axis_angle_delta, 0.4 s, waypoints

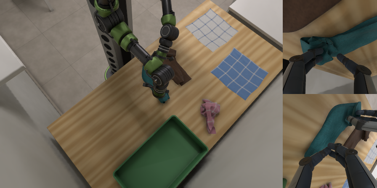R 358 -267 860, -11 44 -89, -26 85 45, 0, tips 0 -5 144, 12 3 146, -12 3 146. L 248 -165 825, -24 -29 -93, 44 -88 16, 35, tips 0 27 145, 12 -25 146, -12 -25 146. Base. Camera 441 -624 1750, -16 29 -94, 86 51 1

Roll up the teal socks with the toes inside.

right position: 0.0 0.0 0.0; gripper: 1.1; thumb: 0.0 -1.2 0.1; index: 0.0 1.3 0.0; middle: 0.0 1.3 0.0
left position: 0.5 0.3 1.1; rotation: -0.03 0.92 0.38 1.3; gripper: 2.5; thumb: 0.0 -0.4 0.0; index: 0.0 0.4 0.0; middle: 0.0 0.6 0.0
base: 0.0 0.0 0.0
